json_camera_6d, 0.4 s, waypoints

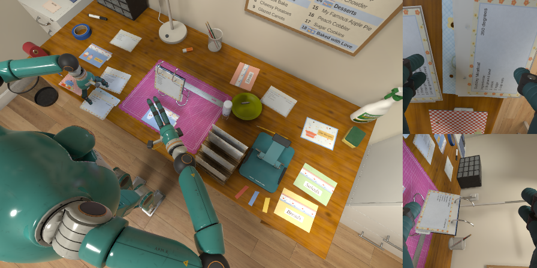R -168 -78 739, -49 -75 44, 1 -51 -86, 119, tips 0 -69 146, 12 67 147, -12 67 147. L -549 -216 1038, 1 35 94, -47 83 -30, 106, tips 0 62 146, 12 -61 147, -12 -61 146. Base. Camera 948, -1 -35 -94
{"right": {"position": [-0.168, -0.078, 0.739], "rotation": [-0.872, 0.415, -0.260, 0.012, -0.512, -0.859], "gripper": 0.119, "thumb": [0.000, -0.069, 0.146], "index": [0.012, 0.067, 0.147], "middle": [-0.012, 0.067, 0.147]}, "left": {"position": [-0.549, -0.216, 1.038], "rotation": [0.882, 0.437, -0.176, -0.471, 0.830, -0.301], "gripper": 0.106, "thumb": [0.000, 0.062, 0.146], "index": [0.012, -0.061, 0.147], "middle": [-0.012, -0.061, 0.146]}, "base": [0.000, 0.000, 0.000]}

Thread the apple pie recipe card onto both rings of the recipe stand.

{"right": {"position": [-0.168, -0.079, 0.740], "rotation": [-0.873, 0.415, -0.256, 0.009, -0.511, -0.859], "gripper": 0.120, "thumb": [0.000, -0.069, 0.145], "index": [0.012, 0.067, 0.146], "middle": [-0.012, 0.068, 0.146]}, "left": {"position": [-0.514, -0.312, 1.065], "rotation": [0.920, 0.361, -0.150, -0.391, 0.865, -0.316], "gripper": 0.109, "thumb": [0.000, 0.063, 0.145], "index": [0.012, -0.063, 0.146], "middle": [-0.012, -0.063, 0.146]}, "base": [0.000, 0.000, 0.000]}
